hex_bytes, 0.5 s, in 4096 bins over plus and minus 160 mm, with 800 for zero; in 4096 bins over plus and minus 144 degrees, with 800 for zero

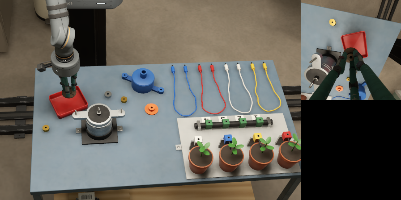R -209 1510 1118, 0 100 0, -85 0 52, 23. Camera 1634, 6 81 58, 100 -7 0

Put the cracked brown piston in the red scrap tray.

7EA8B29F8800800800E1B
